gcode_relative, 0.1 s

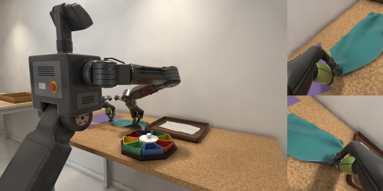R 450 -71 45, 1 5 -100, 100 2 1, 0, tips 13 58 120, 23 44 124, 6 65 123, -10 43 56, -22 42 51. L 443 128 39, 2 -6 -100, -100 1 -2, 0, tips 13 -44 120, 22 -42 123, 6 -53 122, -10 -43 56, -22 -41 51. Base. Camera -447 -693 386, 84 52 -14, 53 -85 1

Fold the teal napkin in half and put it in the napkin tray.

T2 G91 G1 X0.3 Y0.2 Z0.9
